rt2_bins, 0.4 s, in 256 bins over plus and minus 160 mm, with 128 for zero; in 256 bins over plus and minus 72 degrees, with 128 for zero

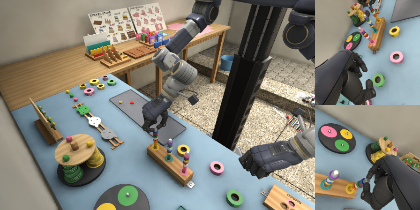R 586 -8 943, 3 0 -100, 97 -25 3, 2, tips 17 34 106, 18 57 108, 6 44 64, -10 41 58, -21 40 52. L 471 320 942, 1 -2 -100, -66 75 -2, 11, tips 18 -29 106, 17 -65 108, 7 -44 74, -10 -40 66, -22 -39 60. Base. Camera 907 356 1444, -53 -58 -62, -74 67 0

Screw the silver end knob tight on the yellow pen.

0 126 128 129 129 128 52 255 128 128 128 128 128 128 128 129 127 127 129 126 128 129 127 128 128 128 128 128 128 226 128 128 128 128 128 128 128 128 128 128 128 128 128 128 128 128 128 128
